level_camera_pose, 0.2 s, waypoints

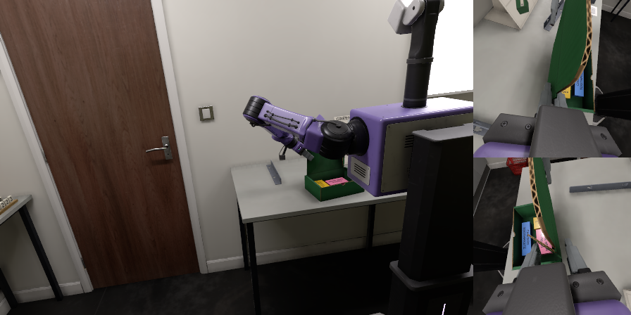R 503 521 1347, -68 71 -17, -24 0 97, 50. L 317 522 1308, 69 71 17, 24 0 -97, 7. Base. Camera 695, -3 35 94, 100 10 0
R626630587432571483476500597050 L579630577569571517524500403007 B500500500

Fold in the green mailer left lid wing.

R636630587431571484477500597054 L579630577568571517525500403000
